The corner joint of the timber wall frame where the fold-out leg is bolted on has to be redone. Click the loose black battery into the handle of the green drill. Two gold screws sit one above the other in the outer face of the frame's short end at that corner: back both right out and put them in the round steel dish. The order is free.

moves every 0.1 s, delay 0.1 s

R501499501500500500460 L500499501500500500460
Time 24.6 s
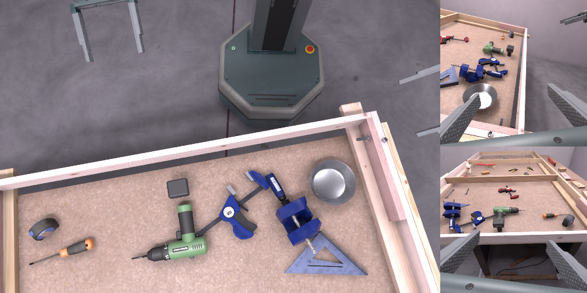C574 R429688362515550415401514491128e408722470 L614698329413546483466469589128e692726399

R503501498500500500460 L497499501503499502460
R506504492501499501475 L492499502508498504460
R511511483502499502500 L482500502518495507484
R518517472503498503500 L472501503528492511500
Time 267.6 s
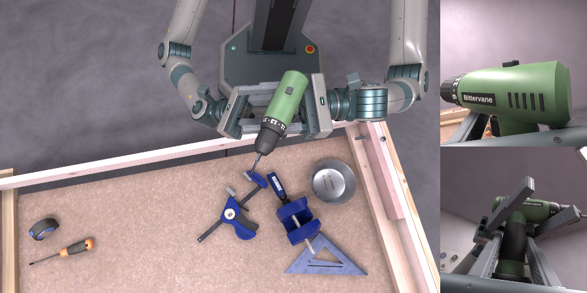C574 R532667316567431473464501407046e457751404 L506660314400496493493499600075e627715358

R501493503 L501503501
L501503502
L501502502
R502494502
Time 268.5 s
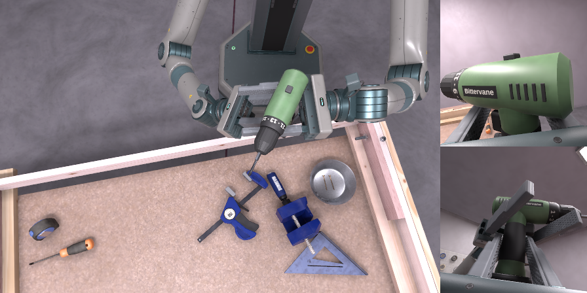C574 R532666316567431473463501407046e457751404 L506661313400497493493500600094e627715358

L523499504
L538500504
L550500506
L557501506
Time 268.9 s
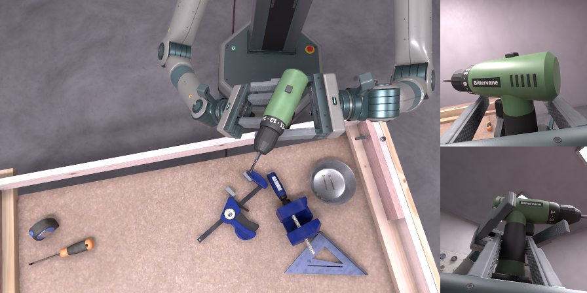C574 R532666316567431473463501407046e457751404 L515661314400497493493500600096e633716359

R500497501499501501500 L559500507
R494499499500503502500 L556502506500499498500
R486502496501506504500 L552504506501496495500
R474507492504511506500 L546506507502492490500
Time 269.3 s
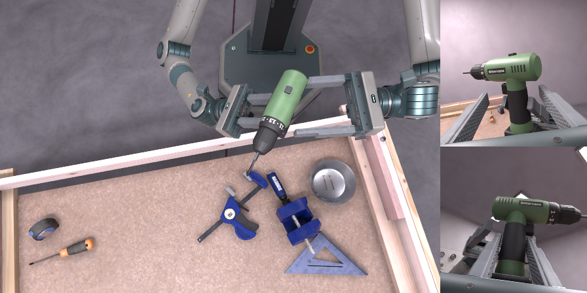C574 R531667316567432471462501408046e456751405 L535662315400498492492500600096e648719364

R464509489505515509500e459487520 L541508508504489487500
R456512487506518511500e452482525 L537510507505486484500
R452514485506520512500e451478526 L536511507505485483500
R451518483507520512500e454476527 L537511507505485482500
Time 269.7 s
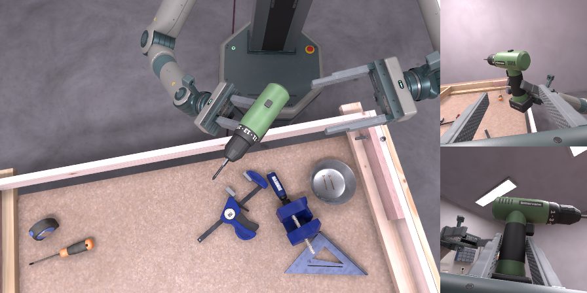C574 R518671311567443453445503417046e443746412 L549666317404515478477497597096e666713368

R453521482509519512500e456473525 L537511507505485482500
R456526480511518511500e457468522 L535510507505486483500
R459529478513517511500e459464517 L532510507504487485500
R461533476514516511500 L525507505503490489500
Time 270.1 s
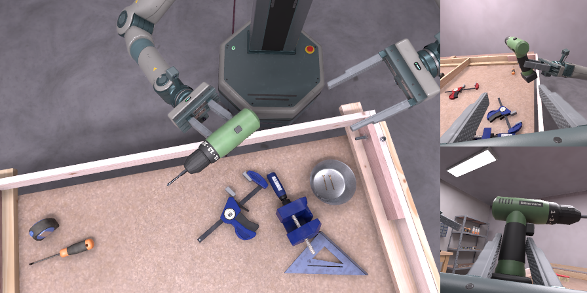C574 R501681304561460431426505433046e426736422 L562670319414535463460498591096e678701370

R462534476514516510500 L517504504502494492500
R462535476515516510500 L509501502501497496500
R462536476515515510500 L504500502
R463536476516514510500
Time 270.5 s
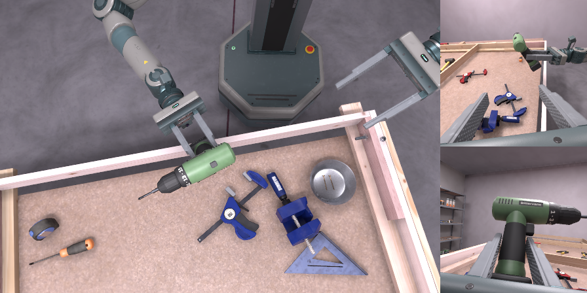C574 R487695295549483414414507450046e412720425 L567672320421544457453500588096e683695371

R466537476517513510500e485450484
R471538476518511509500e492456479
R476539475519509508500e497460475
R479535475518507507500e502465472
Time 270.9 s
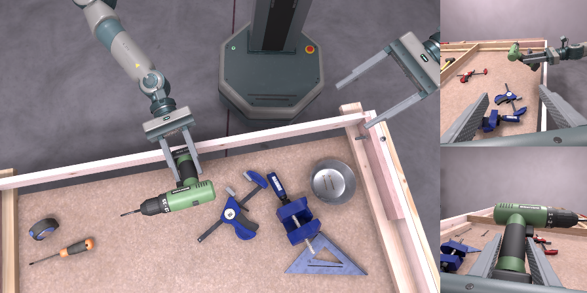C574 R475710286535509407407508465046e405701421 L567672320421544457452500588096e683695371

R482536474519506507500e507467467 L502498502
R483537474519505507500e511469464
R483537473520505506500e516468459
R485536475519504506500e520470457
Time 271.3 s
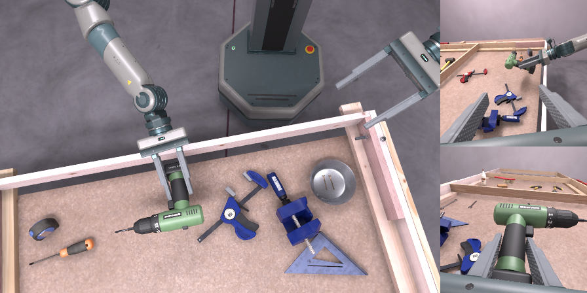C574 R469726277527537411404509474046e406687411 L567672320421544457453500588096e683695371

R485534476518504506500e523474458
R488532478516503505500
R490530480515502504500
R492527482512501504500
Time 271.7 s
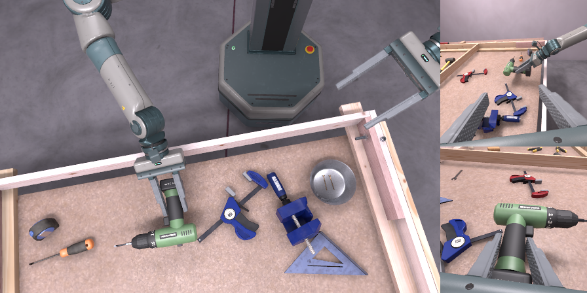C574 R463741268522560423402509480046e413675396 L568672320421544457453500588096e683695372

R494521485510500504500 L501499502
R495513490506500503500
R497505495
R498499498499501501500
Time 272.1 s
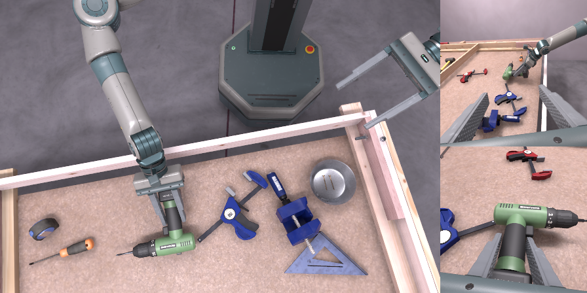C574 R462750263520572433402509481046e422671385 L568672320421544457453500588096e683695372

hold
hold
hold
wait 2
R500494500
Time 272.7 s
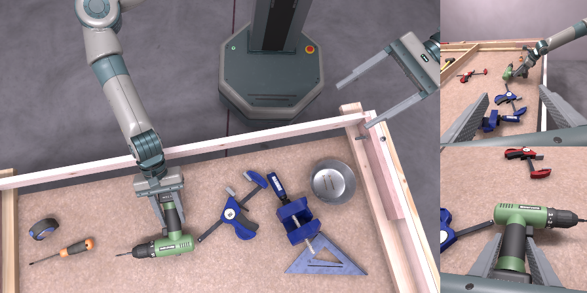C574 R461751263519572433402509482046e423672384 L568672320421544457453500588096e683695372

hold
hold
hold
R501497501496500500500
R501500500494499499500
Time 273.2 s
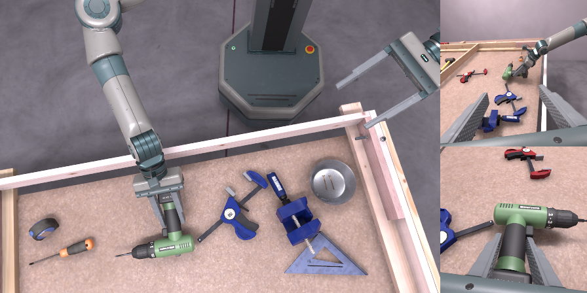C574 R461751262519572433402509482046e423672384 L567672320421544457453500588096e683695372

R501506500492499497500
R500509499490499496500
R500511499490500496500
R500510500491500497500
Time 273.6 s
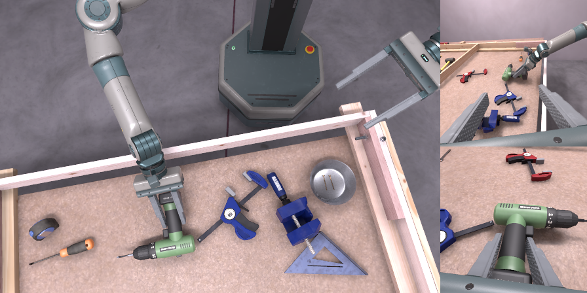C574 R461754262522567429403511480046e422675385 L568672320421544457453500588096e683695372

R501507501494500498500
R501504501
hold
R500500501499500500530
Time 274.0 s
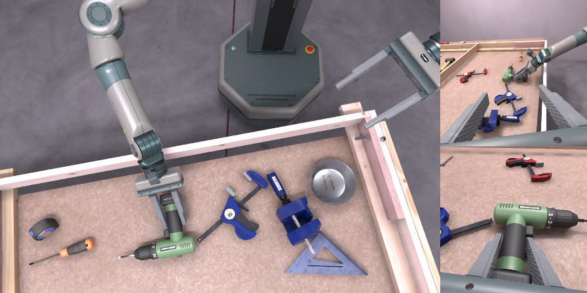C574 R461758261524561424403513479046e421681387 L567672320421544457453500588096e683695372

R500499500499500500500
hold
hold
R500501502
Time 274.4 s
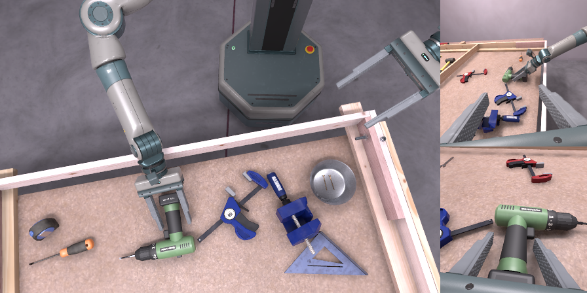C574 R461758261524561424403513479076e422680386 L568672320421544457453500588096e683695372

R500497503
R500491504
R499481506
R499472509
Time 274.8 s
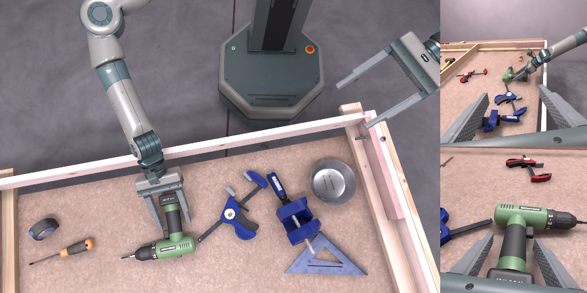C574 R461757261524561424403513479076e421680387 L568672320421544457453500588096e683695372

R498463513
R497457516500499501500
R495451521500499502500
R493448526499498504500
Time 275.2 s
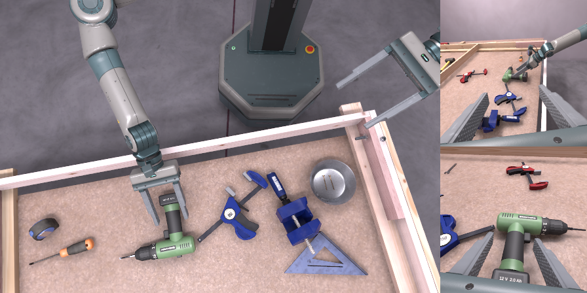C574 R460746265524561424403512479076e417675391 L568672320421544457453500588096e683695372

R492445530499497505500
R492444532499497505500
R492442532499496505500
R492443531499497505500
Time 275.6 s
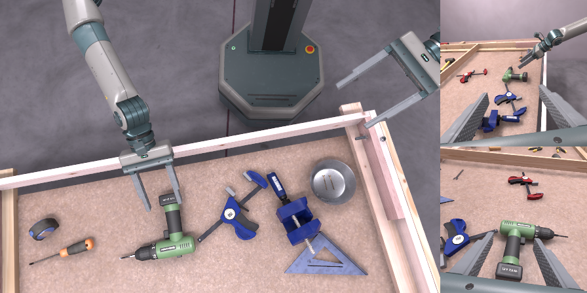C574 R457728274523561424403507477076e409666402 L568672320421544457453500588096e683695372

R492449528499497505500
R494458524500497504500
R496472516
R499485508500499501500
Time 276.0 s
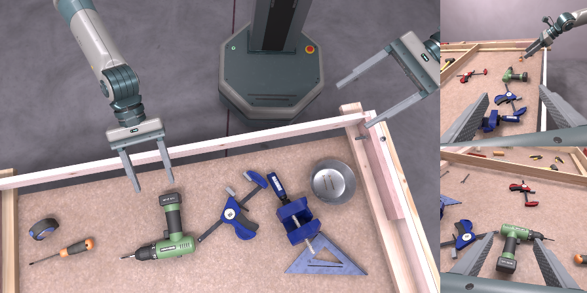C574 R454711283522561424404501474076e404660413 L568672320421544457453500588096e683695372

R500494503
hold
hold
hold
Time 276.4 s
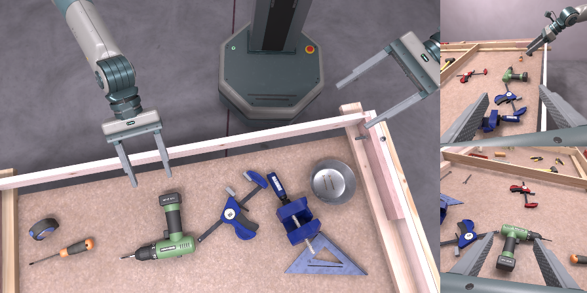C574 R453706286522562424404500472076e403659414 L568672320421544457453500588096e683695372

hold
hold
R501500502
hold
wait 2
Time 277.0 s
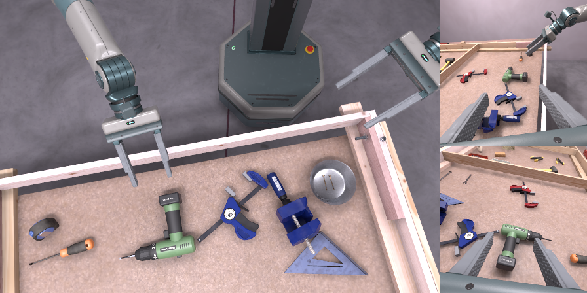C574 R453706286522562424404500472076e403659415 L568672320421544457453500588096e683695372

hold
hold
hold
hold
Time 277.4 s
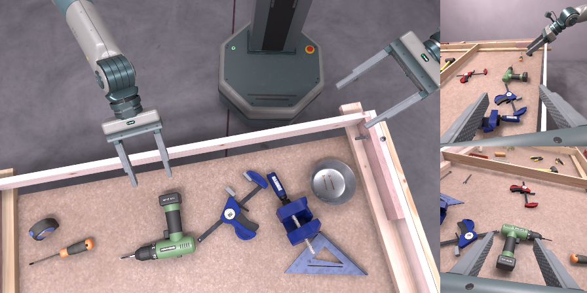C574 R453706286522562424404500472076e403659415 L568672320421544457453500588096e683695372

hold
hold
hold
hold
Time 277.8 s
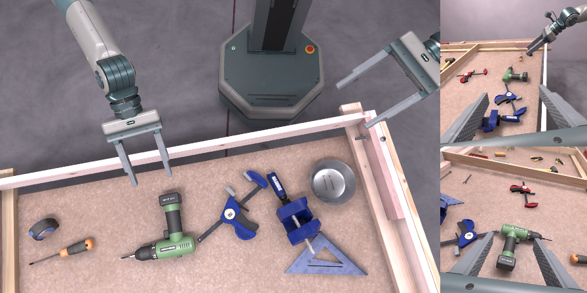C574 R453706286522562424404500472076e403659415 L568672320421544457453500588096e683695372

done
